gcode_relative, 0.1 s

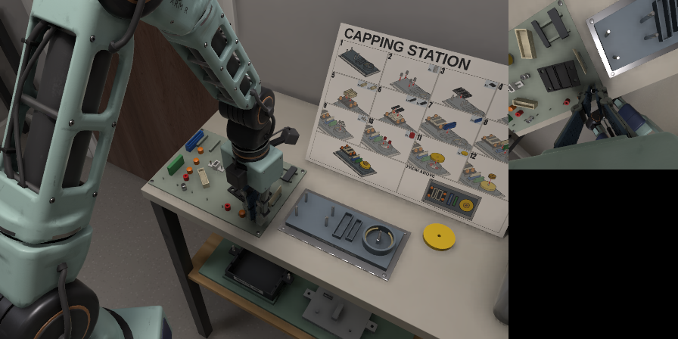R 356 -240 27, 0 0 -100, -71 -71 0, 11. Base. Camera -205 -255 775, 67 1 -74, -5 -100 -6

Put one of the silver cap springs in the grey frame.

G91 G1 X0.1 Y0.0 Z7.9 A0.0 B0.0 C-0.5 S7.6
